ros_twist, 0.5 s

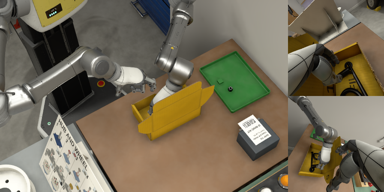R 565 -31 327, 0 0 -100, 55 84 0, 104, tips 9 -10 133, 26 112 135, 7 113 135, -11 43 72. L 590 63 82, 0 0 -100, -3 100 0, 35, tips 14 -25 134, 26 -76 135, 7 -76 135, -11 -44 71. Base. Camera 1268 -539 1646, -42 33 -85, 68 73 -5

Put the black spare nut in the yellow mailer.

right_twist: {linear: {x: 0.001, y: -0.001, z: 0.000}, angular: {x: 0.00, y: 0.00, z: 0.00}}
right_gripper: {position: 0.104}
right_thumb: {thumb_x: 0.000, thumb_y: 0.000, thumb_z: 0.000}
right_index: {index_x: 0.000, index_y: 0.000, index_z: 0.000}
right_middle: {middle_x: 0.000, middle_y: 0.000, middle_z: 0.000}
right_ring: {ring_x: 0.000, ring_y: 0.000, ring_z: 0.000}
left_twist: {linear: {x: -0.008, y: 0.037, z: 0.039}, angular: {x: 0.00, y: 0.00, z: 0.10}}
left_gripper: {position: 0.040}
left_thumb: {thumb_x: 0.001, thumb_y: 0.004, thumb_z: -0.001}
left_index: {index_x: -0.001, index_y: -0.006, index_z: 0.000}
left_middle: {middle_x: 0.000, middle_y: -0.006, middle_z: -0.001}
left_ring: {ring_x: 0.000, ring_y: 0.000, ring_z: 0.000}
cmd_vel: {linear: {x: 0.000, y: 0.000}, angular: {z: 0.000}}
